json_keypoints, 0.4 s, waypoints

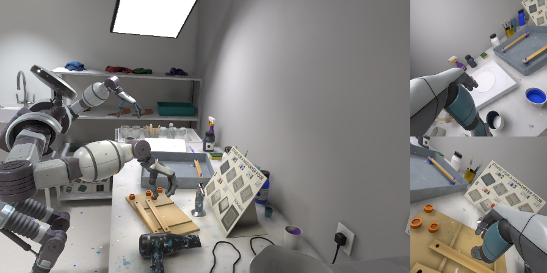R 654 -484 910, 1 -1 -100, 99 14 1, 31, tips 21 32 154, 30 84 154, 5 84 154. L 564 464 1046, 0 0 -100, -99 17 0, 119, tips 21 14 152, 30 -130 154, 6 -130 154. Base. Camera 422 -1787 1560, 29 92 -27, 96 -28 8
{"right": {"points": [652.2, -482.7, 1029.8, 628.6, -488.0, 909.5, 679.3, -480.6, 910.1], "thumb": [21.4, 32.0, 153.6], "index": [30.2, 83.8, 154.2], "middle": [5.4, 83.6, 154.5]}, "left": {"points": [563.1, 463.2, 1166.3, 495.1, 475.3, 1046.0, 632.1, 451.8, 1046.5], "thumb": [21.4, 13.5, 151.9], "index": [29.9, -129.6, 153.6], "middle": [5.8, -130.1, 154.5]}, "base": [0.0, 0.0, 0.000]}

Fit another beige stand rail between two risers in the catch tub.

{"right": {"points": [627.1, -523.4, 982.0, 602.7, -528.1, 861.8, 653.8, -519.5, 862.3], "thumb": [21.3, 32.0, 153.6], "middle": [5.4, 83.7, 154.4]}, "left": {"points": [563.4, 462.8, 1166.5, 495.2, 475.1, 1046.4, 632.3, 451.6, 1046.6]}, "base": [0.0, 0.1, 0.000]}
